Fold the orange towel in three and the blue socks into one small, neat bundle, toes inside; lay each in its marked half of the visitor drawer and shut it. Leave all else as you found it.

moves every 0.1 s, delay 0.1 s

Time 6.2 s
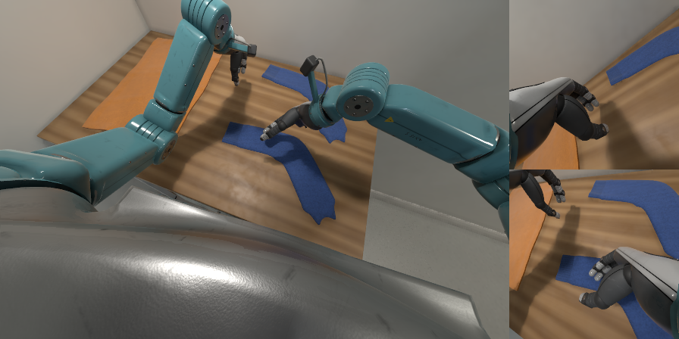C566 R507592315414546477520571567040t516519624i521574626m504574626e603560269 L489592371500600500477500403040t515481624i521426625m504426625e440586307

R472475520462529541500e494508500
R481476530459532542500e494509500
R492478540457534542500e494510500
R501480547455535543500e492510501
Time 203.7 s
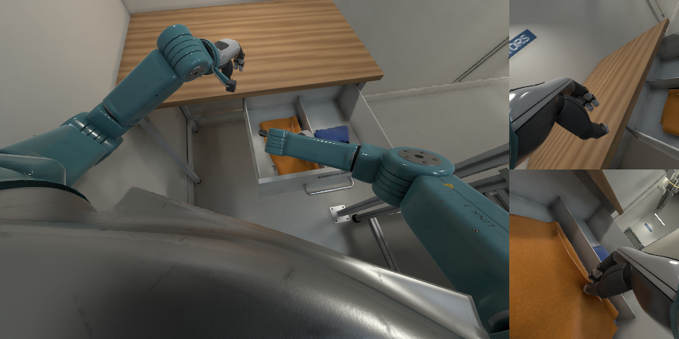C566 R546643333519598503582483555000t515537625i520553626m504550626e571574277 L487588366510594532461533414040t515481625i521426626m504425625e411579303

hold
R500500500t502519494
hold
hold
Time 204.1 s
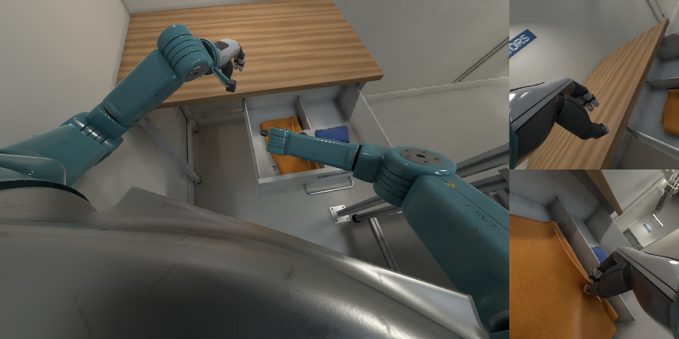C566 R547643333520598503581482555000t515537625i520553626m504550626e572574277 L487588366510594532461533414040t515481625i521426626m504425625e411579303

R503503501
R506506501
R507509501
R505510501500500501500e501500499
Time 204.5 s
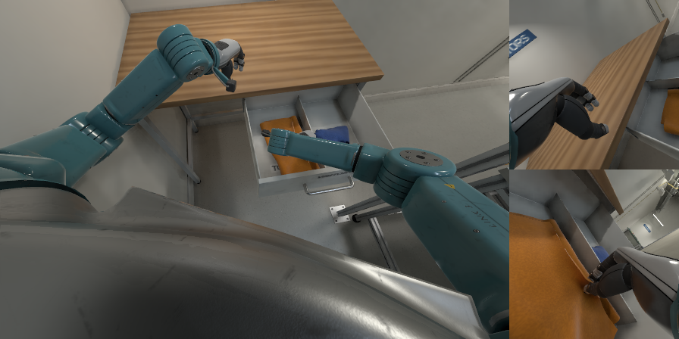C566 R548645334520598503581482555000t515538626i520553626m504550626e572574277 L487588366510594532461533414040t515481625i521426626m504425625e411579303

R503510501500500502500
R500509501500500503500
R497507501499500504500
R493504501499500505500
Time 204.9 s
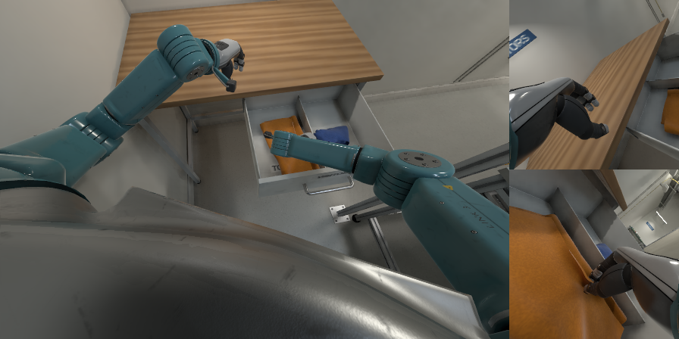C566 R549648334517599503582485555000t515538626i520553626m504550626e572575277 L487589366510594532461533414040t515481625i521426626m504425625e411579303

R490503501499500505500
R488503501499500505500
R488502502499500505500
R489502501499500505500t502517494i500487495m501494497
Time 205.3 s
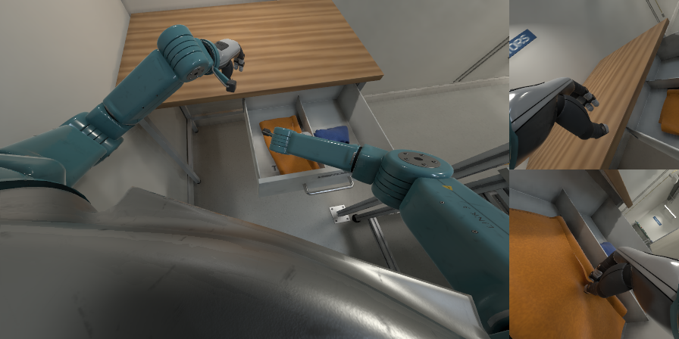C566 R546648335511599502583490555000t515538625i520553626m504551626e571575277 L487589366510594532461533414040t515481625i521426626m504425625e411579303

R493501501t501511496i501493497m501499498 L500500501
R497500500t501499498i501504499m500508499
Rt500491499i500512500m500513500
R500499500t500489500i499512500m500513500
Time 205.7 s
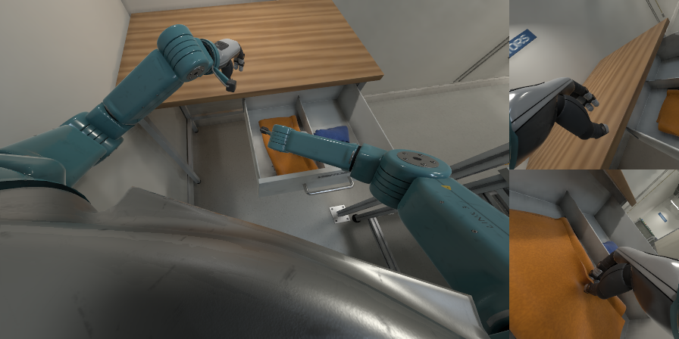C566 R543648335506600501583494555000t515539625i522555626m504553625e571575277 L487589366510594532461533414040t515481625i521426626m504425625e411579303

R500498500t500488500i500509499
R500497500t500491500i500503499
R500498500t500493500m500501500
R501496500500499500500
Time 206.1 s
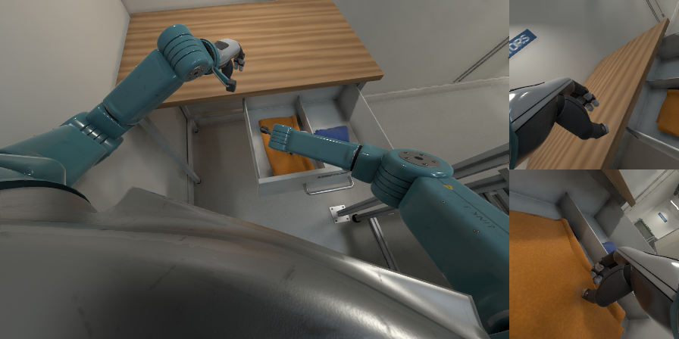C566 R543647335506600501583494555024t515527624i521566625m504566625e571575277 L487589366510594532461533414040t515481625i521426626m504425625e411579303

R501487500500497500500t500499500m500499500
R502477499500495500500t501508499i500497499m500498499
R503472499499494500500t501514498i500494499m500496499e519484504
R503470499499493500500t500500501i500501500m500499500e519482505
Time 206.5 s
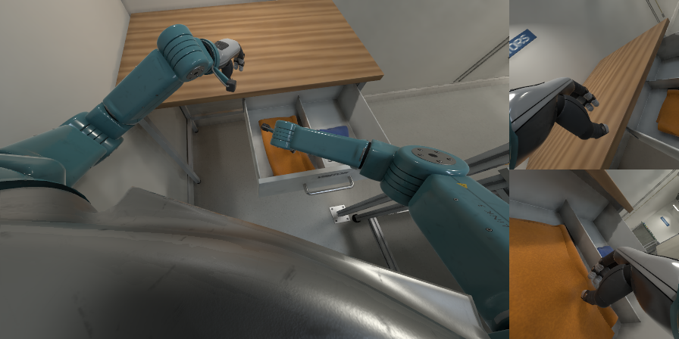C566 R543641335506600501580494559021t515528624i521564625m504565625e575572277 L487589366510594532461533414040t515481625i521426626m504425625e411579303

R503470499499493500500t500501500i500499500m500498500e518483503
R503472499499494500500t499495501i500503501m500502500e516485502
R501482500500496500500m500502500
R500494500
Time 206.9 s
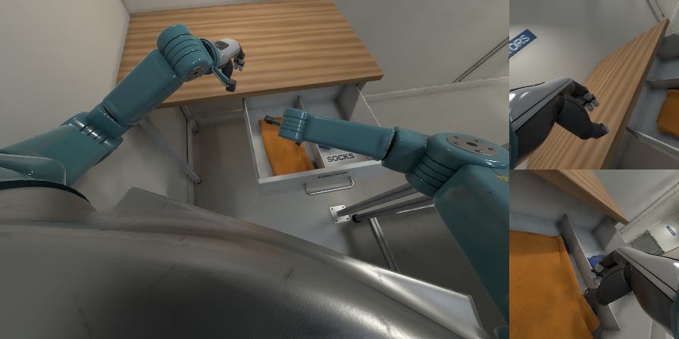C566 R545628335506600501574495567019t515530624i521564625m504564625e582565279 L487588366510594532461533414040t515481625i521426626m504425625e410579303

hold
hold
R506489495500492501500t500503500i500497500m500498500
R512478489501484502500t500505500i500495500m500496500
R516473486502481503500i500495500m500496500
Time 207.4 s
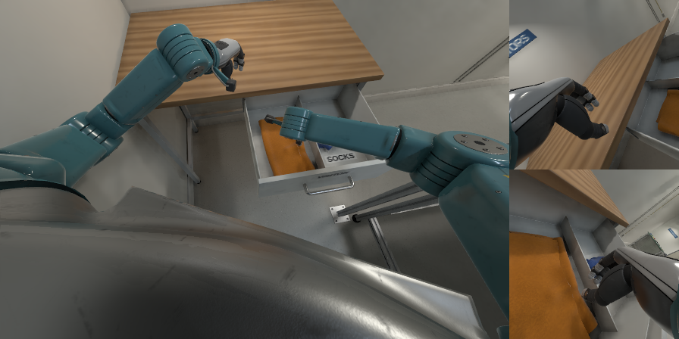C566 R545626334506600502571495570021t515529624i521565625m504565625e586563278 L487588366510594532461533414040t515481625i521426626m504425625e411579303

R516474486502481502500t500504500i500495500m500496500
R515476485502481502500t500504500i500495500m500496500e539478479
R515478484502481502500t500504500m500496500
R513483484503481501500t500501500m500499500
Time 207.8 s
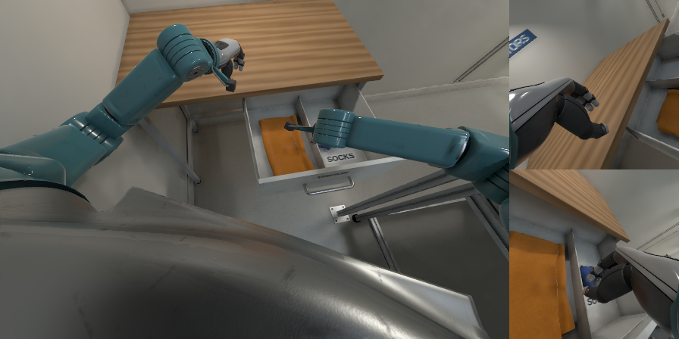C566 R552615328501600506549494587010t515534624i521558626m504560625e603556270 L487589366510594532461533414040t515481625i521426626m504425625e411579303

R511489485503481499500t500506498i500496498m500498499
R509492486503481498500t500501500i500499500m500500501
R508494486503481498500t500505499i500497499m500498500
R508495486504481498500t501507498i499495499m500497499
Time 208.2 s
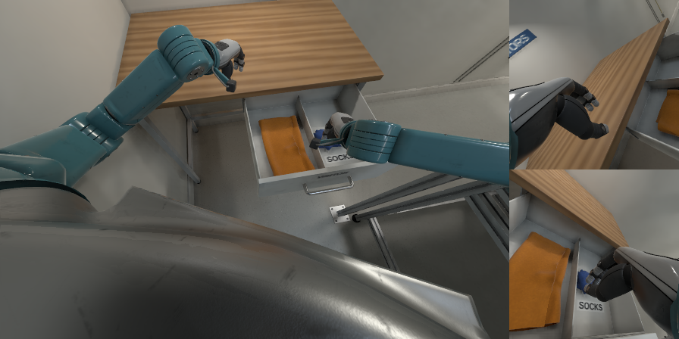C566 R556610322500599510526490596003t515538623i521554624m504557625e615550260 L487589366510594532461533414040t515481625i521426626m504425625e410579303

R508496485504481498500t500499501i500502501m500499500e519490474
R508497484504481497500e518489473
R509497484504482497500e517490471
R509497484504482498500i500501500
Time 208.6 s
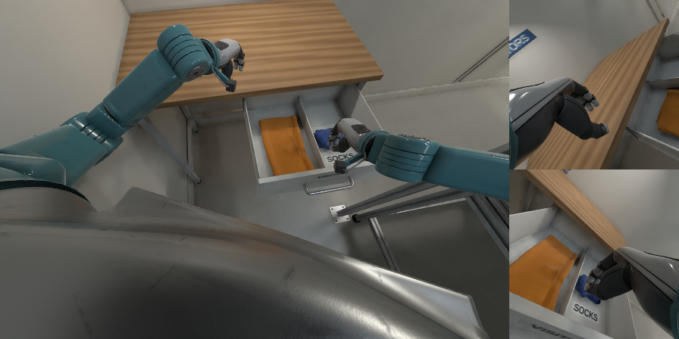C566 R560608315500599517494483598001t515539624i521555625m504556625e624546248 L487589366510594532461533414040t515481625i521426626m504425625e410579303

R509498484504481498500
R508498484503481498500
R508498484503481497500
R508499484504481497500
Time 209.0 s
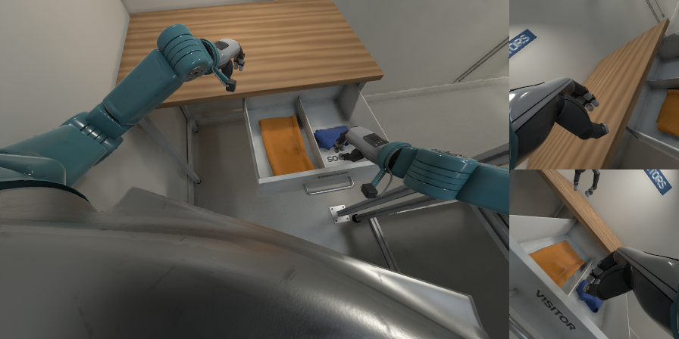C566 R563607309498597522467479592003t515538625i521556625m504556625e629543235 L487588366510594532461533414040t515481625i521426626m504425625e410579303

R509501481505482498500
R511504475506483497500
R513507469508483496500
R512513468510484496500
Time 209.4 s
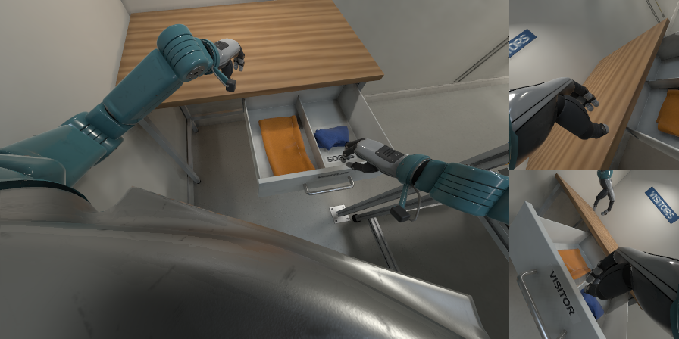C566 R567607300496596529443474578003t515538625i521556625m504556625e632540222 L487589366510594532461533414040t515481625i521426626m504425625e410579303

R510517471510486497500
R506520483507492499500
R502520495505497500500
R499520500504499501500
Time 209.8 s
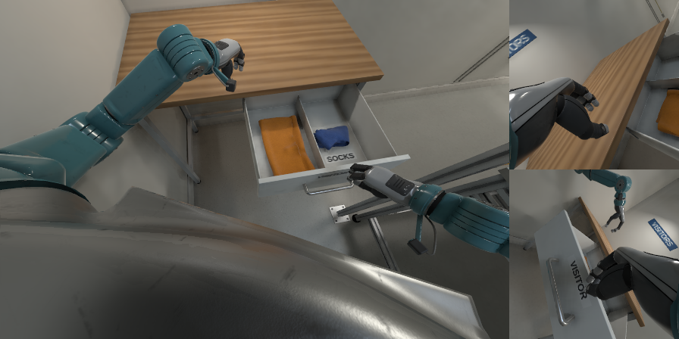C566 R571613290494591541429467562003t515538625i521556625m504556625e632542208 L487588366510594532461533414040t515481625i521426626m504425625e410579303

R499519501504500501500
R499519501504500501500
R500519502504500501500
R499515509504501501500
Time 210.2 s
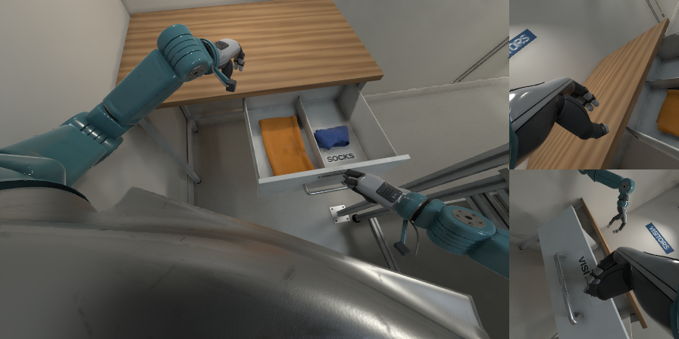C566 R571621290492588546428463559003t515538625i521556625m504556625e630550206 L487588366510594532461533414040t515481625i521426626m504425625e411579303

R498511517504502501500
R496506522504502501500
R496503525504503502500
R495502535504504504500m500504501
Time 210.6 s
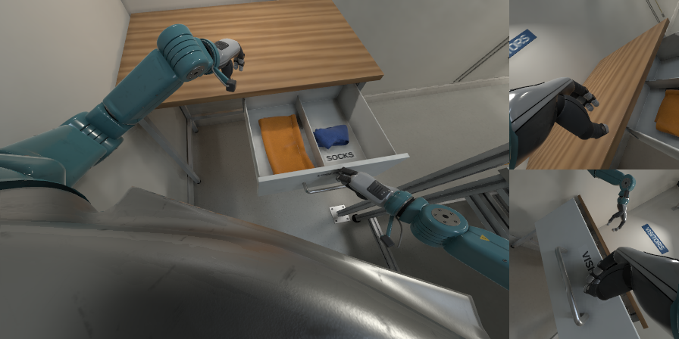C566 R570626296491586551430458558002t515538625i521556625m504553624e628560207 L487588366510594532461533414040t515481625i521426626m504425625e411579303

R493503545505506506500e488528525
R492502553506508507500m500505502
R491502556506509507500m499505502
R491501557506508507500m499506503
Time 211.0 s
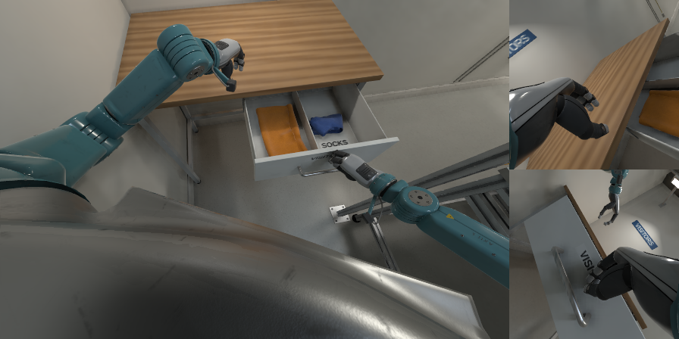C566 R567627313489581558438449560002t515538625i521556625m505554624e623572216 L487588366510594532461533414040t515481625i521426626m504425625e411579303

R490501557506508508500
R490501556507508508500
R490501556507509507500m499506502
R490502556506509508500
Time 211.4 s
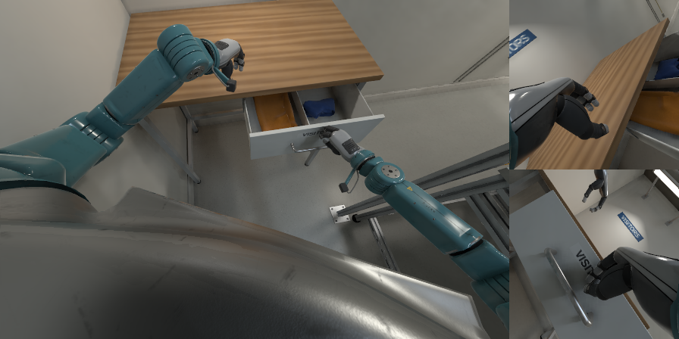C566 R563627337487574566452437561003t515538625i521556625m504555625e609587228 L487588366510594532461533414040t515481625i521426626m504425625e411579303

R491502554506508508500
R492502545504507506500
R493501536501506504500
R494500531500505504500
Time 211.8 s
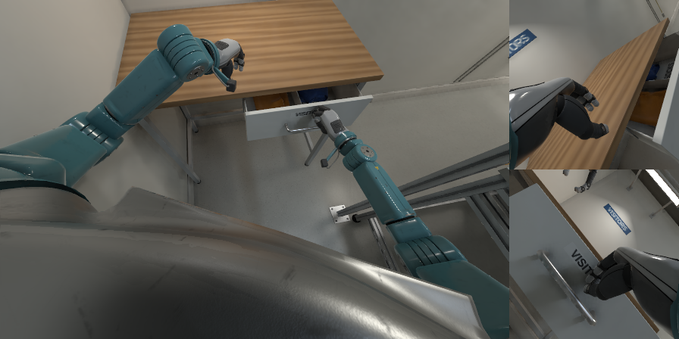C566 R559628359487567573466428560004t515538625i521556625m504558626e587598241 L487589366510594532461533414040t515481625i521426626m504425625e411579303

R495500528500504504500
R496500521499502503500m500503501
R497500515499502502500
R498500512
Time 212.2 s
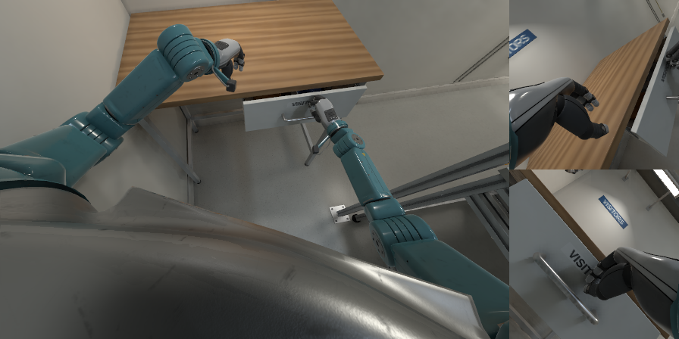C566 R557628371488566574473426562004t515537625i521556625m504558626e577597252 L487589366510594532461533414040t515481625i521426626m504425625e411579303

R498501511500501501500m500502500
R499501508
Rm500501500
R500500501
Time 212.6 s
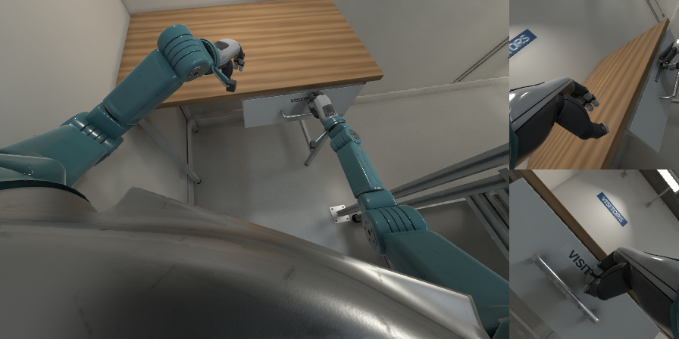C566 R557628375487566574475426562004t515537625i521556625m504558625e573595256 L487589366510594532461533414040t515481625i521426626m504425625e411579303

hold
Rm500500501
hold
R500501501
R500501502
R499500502
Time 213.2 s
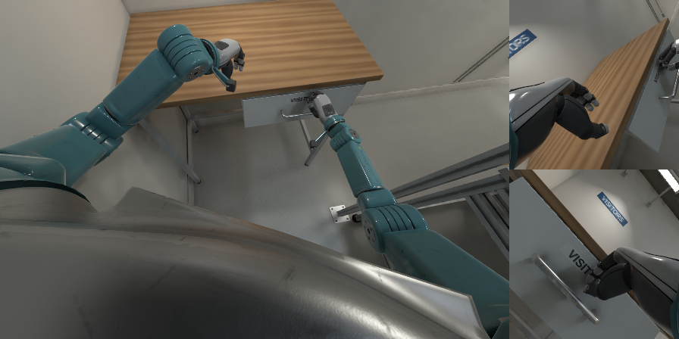C566 R557628375488566574475426562004t515537625i521556625m504557626e573595257 L487589366510594532461533414040t515481625i521426626m504425625e411579303

R499500502m500501500
R499501502
R499501503
R499500503499501501500
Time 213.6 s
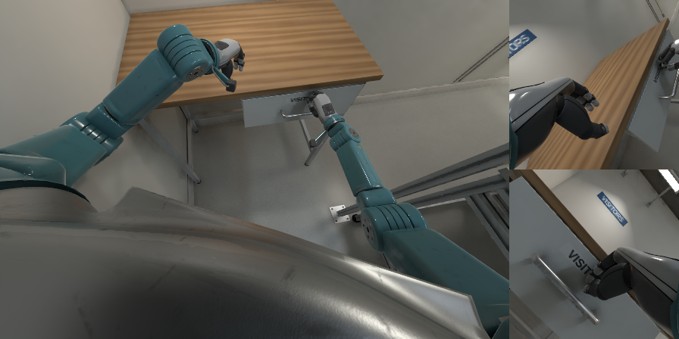C566 R556628376488566574475426562003t515537625i521556625m504555625e572595257 L487589366510594532461533414040t515481625i521426626m504425625e411579303

R499500503
R500500502500500500500
R500500502
R500500503m500503501
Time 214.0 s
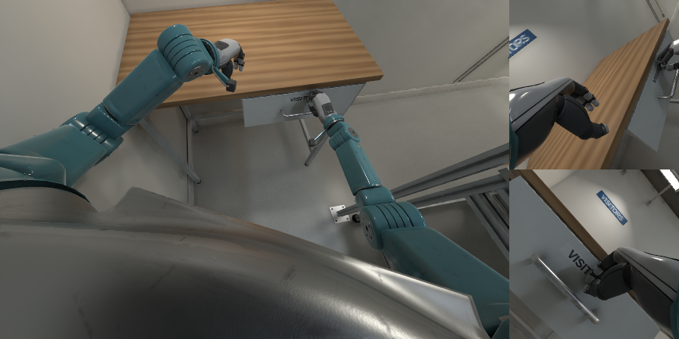C566 R556628376488566574476426563003t515537625i521556625m504555625e572594258 L487589366510594532461533414040t515481625i521426626m504425625e411579303

R499500503
R499500503
R499500503
Rm500503501
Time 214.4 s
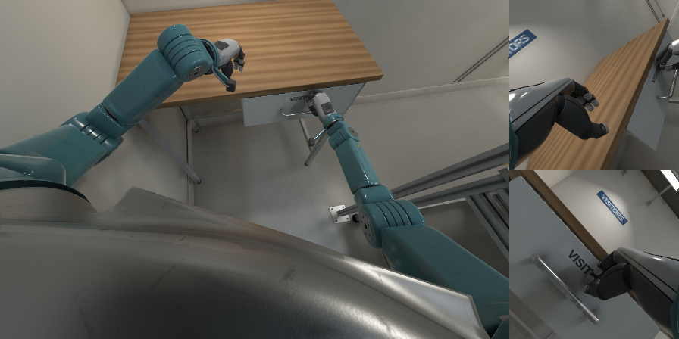C566 R556628377488566574476426562003t515537625i521556625m504556625e571594259 L487589366510594532461533414040t515481625i521426626m504425625e411579303

R500500503
hold
R499500503m500504501
hold
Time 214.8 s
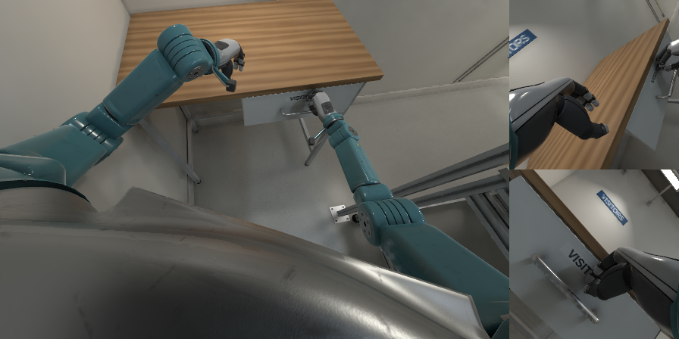C566 R556628378488566574476426563003t515537625i521556625m504556625e571593260 L487589366510594532461533414040t515481625i521426626m504425625e411579303

R499500503
R499499503500500501500
R500500500500500500500m499504502
hold
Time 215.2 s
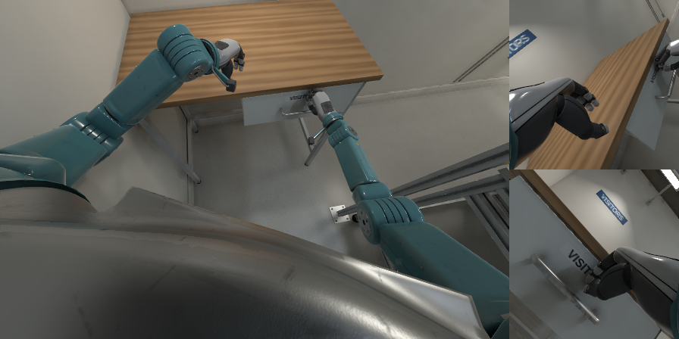C566 R556628378487566574477425562003t515537625i521556625m505555624e570593261 L487588366510594532461533414040t515481625i521426626m504425625e411579303

hold
hold
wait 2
R502497490t500499500i500501500m500504502
R504495479t500493500i500507500m500511501
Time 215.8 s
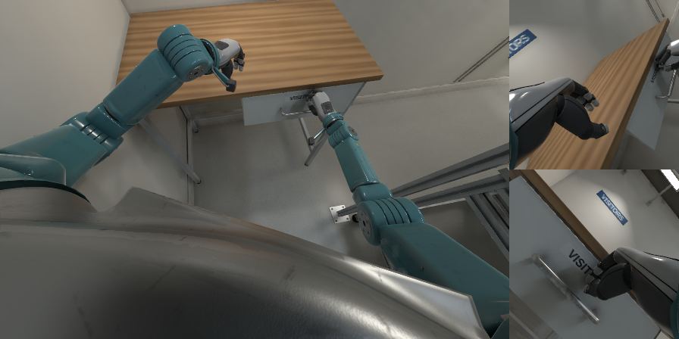C566 R556628378488566574476426562004t515537625i521556625m504557625e570593260 L487589366510594532461533414040t515481625i521426626m504425625e411579303

R505495471499500501500t500488500i500512500m500512500
R505494471t500484500i500517500m500514499
R504494472t500487500m500509499
R504494472i500507500
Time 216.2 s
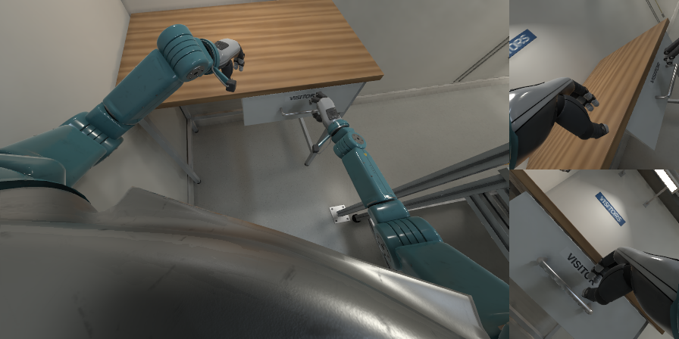C566 R558625368488567574477426563027t515527625i521567625m504570626e581597248 L487589366510594532461533414040t515481625i521426626m504425625e410579303

R505495472
R505495473
R505494473
R504494474
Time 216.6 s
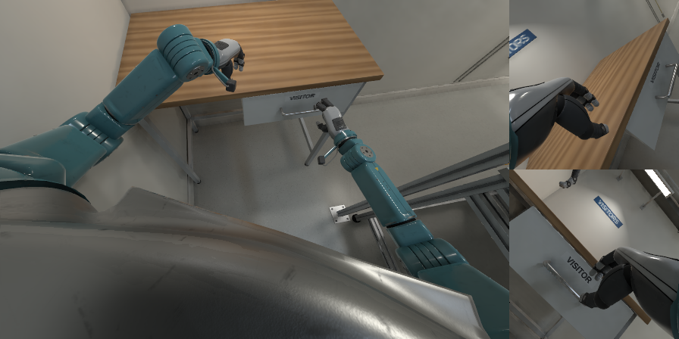C566 R560623356488567574477426563040t515519625i521574625m504575625e590598237 L487589366510594532461533414040t515481625i521426626m504425625e410579303

R503497483
hold
hold
hold
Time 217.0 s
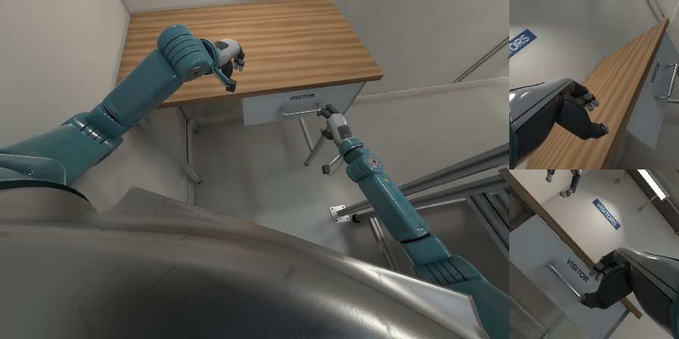C566 R561621348487567574477426563040t515519625i521574625m504575625e595598230 L487589366510594532461533414040t515481625i521426626m504425625e411579303

hold
hold
hold
hold
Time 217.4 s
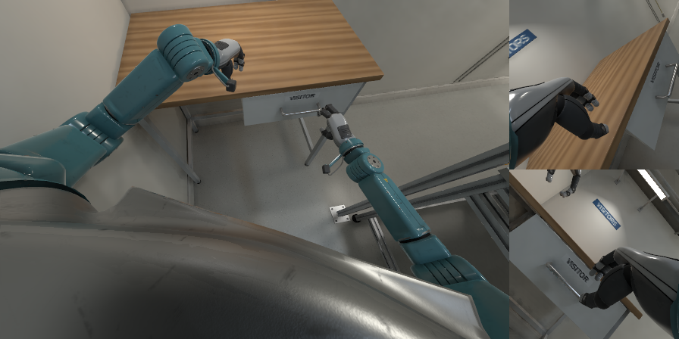C566 R561621349487567574477426563040t515519625i521574625m504575625e595598230 L487589366510594532461533414040t515481625i521426626m504425625e411579303

hold
hold
hold
hold
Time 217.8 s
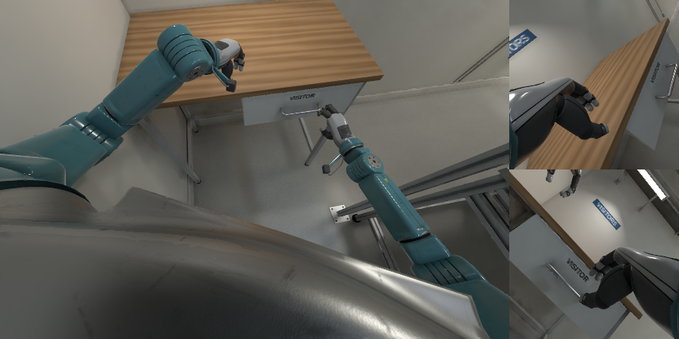C566 R561621349487566574477426563040t515519625i521574625m504575625e595598230 L487589366510594532461533414040t515481625i521426626m504425625e411579303

done
